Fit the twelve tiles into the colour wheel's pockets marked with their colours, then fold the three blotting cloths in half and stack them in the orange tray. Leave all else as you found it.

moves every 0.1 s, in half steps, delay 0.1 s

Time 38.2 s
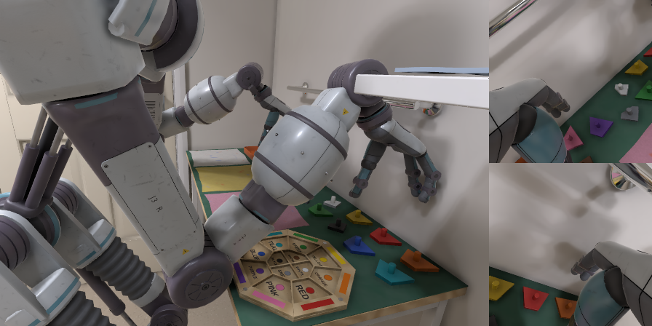C518 R579557387500600499600500504119t521486652i530630654m506630655e479582356 L534557483501600500400501496119t521513652i530370654m506370654e410555507

hold
B496501503
B486504511
B471508521
B458511531
B448513539
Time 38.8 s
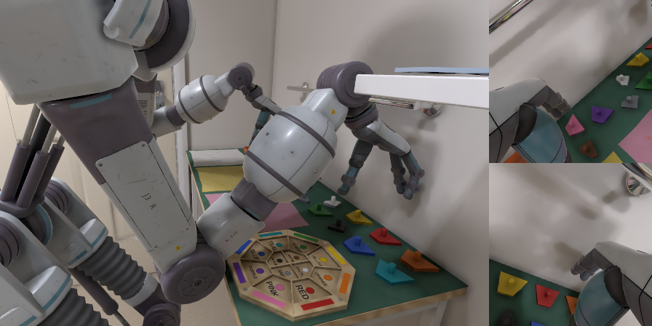C518 R572558394499600500600501508119t521486652i530630654m506630655e474582359 L523557489500600500400500491119t521513652i530370654m506370654e400555507

B442514543
B441515544
B444514541
B451512537
B461510529
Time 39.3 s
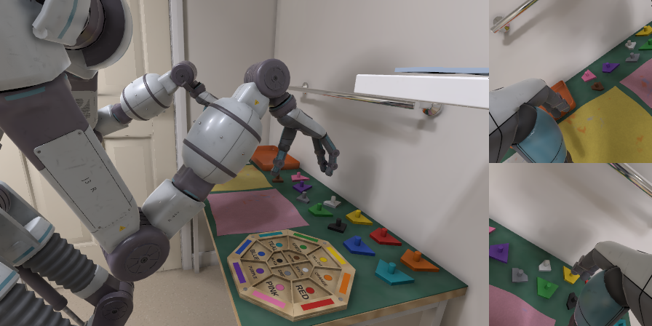C518 R535557421500600499597500523119t521486652i530630654m506630655e446582371 L472557507501600500403501476119t521513652i530370654m506370654e350555506

B474507520
B489503509
hold
hold
hold
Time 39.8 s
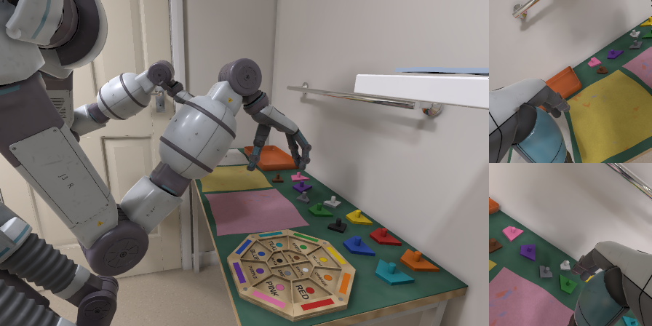C518 R524557428500600499596500528119t521486652i530630654m506630655e433582374 L457557511501600500404501471119t521514652i530370654m506370654e330555503

hold
hold
hold
hold
hold
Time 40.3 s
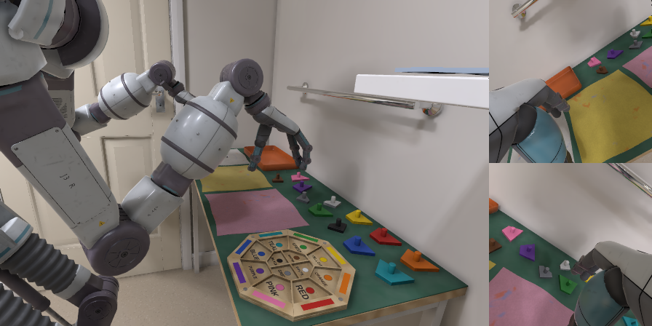C518 R524557428500600499596500528119t521486652i530630654m506630655e434582374 L457557511501600500404501471119t521514652i530370654m506370654e330555503

hold
hold
R500502500 L500498500
L502494500e496488506
R500502500e491490493 L502486500e493476509
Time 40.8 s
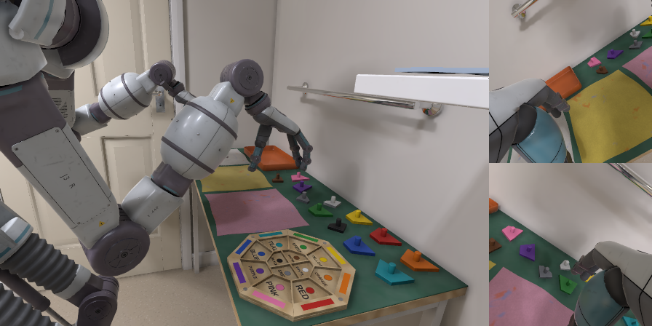C518 R524558428500600499596500528119t521486652i530630654m506630655e434582374 L457556511501600500404501471119t521514652i530370654m506370654e330555504

Re487484489 L500480500e493470509
R498504500e483482485 L500476500e492466507
Re481476481 L500470500500500498500e494462506
R500504500e478470478 L500464500e494458506
Re476466476 L500460500e496454506
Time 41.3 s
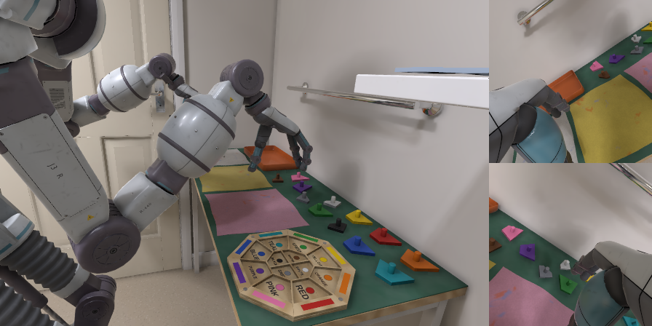C518 R524558428500600499596500528119t521486652i530630654m506630655e430578371 L457550511501600500404501471119t521514652i530370654m506370654e329547506

R498504500e474462474 L500458500e498452506
Re474460474 L500456500e498452504
R498504498e474458474 L500456500e498452504
Re476456476 L500456500e498452504
Re478456476 L500458500e496454502
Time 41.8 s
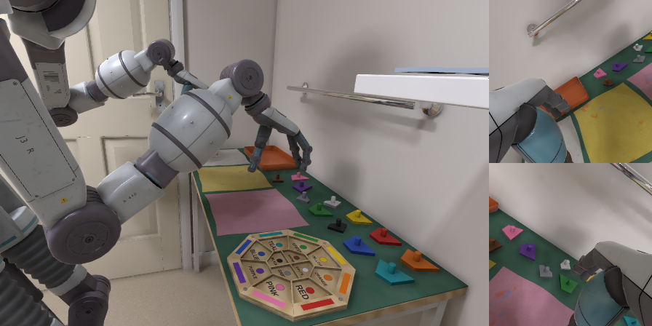C518 R524558428500600499596500528119t521486652i530630654m506630655e424568365 L458538511502600500404502471119t521514652i530370654m506370654e328534508

Re480456477 L500462500e496456502
Re483460481 L500466500e496462502
R498500500e487466485 L498472500e496468502
Re491472489 L498478500e496474504
R500496500e493478490 L498482500e498476506
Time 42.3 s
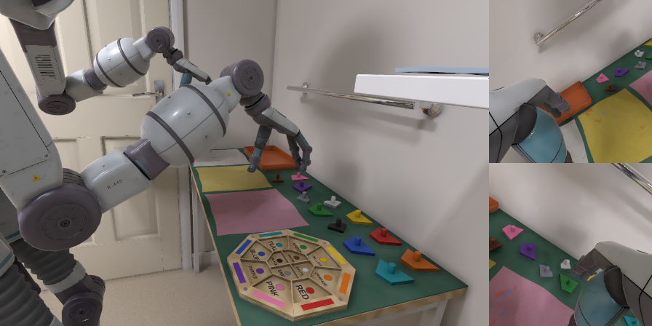C518 R524558428500600499596500528119t521486652i530630654m506630655e419557359 L457528511502600500404502471119t521514652i530370654m506370654e328523509

R502496500e496484494 L498488500e498480506
Re500490496 L498496500500500502500e496486506
Le498492506
hold
L502498500
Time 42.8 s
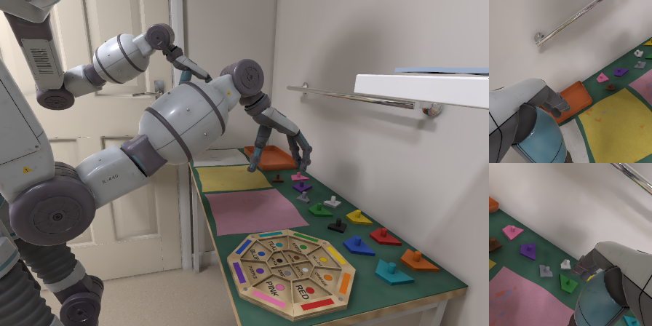C518 R524558428500600499596500528119t521486652i530630654m506630655e418553358 L457527511500600500404500472119t521514652i530370654m506370654e327519510

hold
hold
R500498500
Ri498500500m500484500
Ri495500500m500452488
Ri493500499m502431459
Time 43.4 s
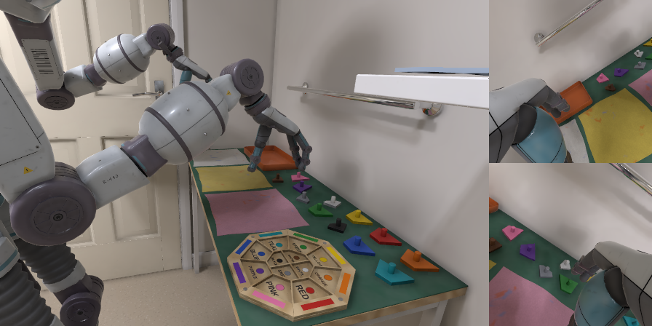C518 R524558428500600499596500528118t521486652i529630654m506620655e418554358 L457527511500600500404500472119t521514652i530370654m506370654e327519510

Ri494500499m503445442
Rm503474453
hold
hold
hold
